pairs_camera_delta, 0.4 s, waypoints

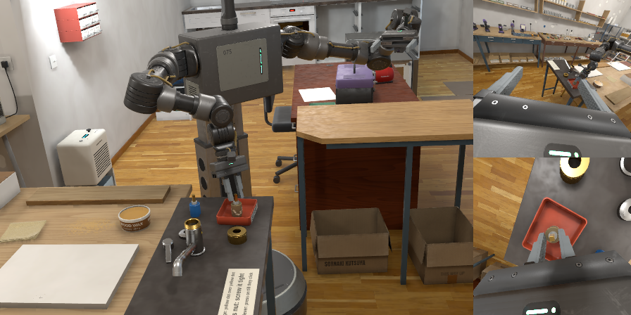R -3 123 1643, 23 97 9, -88 24 -42, 25. L 517 -366 1728, -53 50 -68, -82 -11 56, 110. Base. Camera 800, -8 -92 -37

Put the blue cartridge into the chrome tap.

R: position x=-1 y=-11 z=-4 grip=+7 | L: position x=+0 y=+0 z=+0 | base forward=+0 left=+0 turn_left=+0.0
